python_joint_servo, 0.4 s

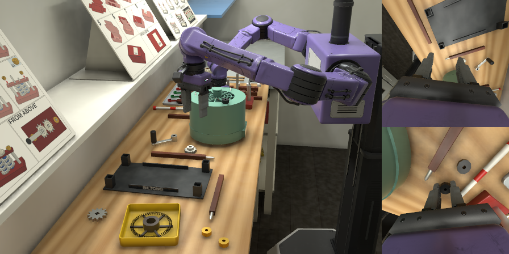R joints 108 49 60 109 72 84 -6, 476 -198 22, 0 0 -100, 62 -79 0, 26. L joints 114 52 82 84 58 128 39, 545 307 232, 0 0 -100, 79 -61 0, 55. Torso joints 729. Base. Camera 467 1473 704, 7 -91 -41, -100 -6 -3
right.servo_j([1.886, 0.849, 1.050, 1.907, 1.256, 1.472, -0.107])
right.gripper.move(0.026)
left.servo_j([1.993, 0.915, 1.426, 1.474, 1.015, 2.231, 0.679])
left.gripper.move(0.055)
torso.move(0.729)
base.move(0.000, 0.000, 0.000)

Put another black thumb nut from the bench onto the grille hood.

right.servo_j([2.041, 0.763, 1.083, 1.819, 1.386, 1.611, -0.761])
right.gripper.move(0.000)
left.servo_j([1.993, 0.915, 1.425, 1.472, 1.015, 2.230, 0.678])
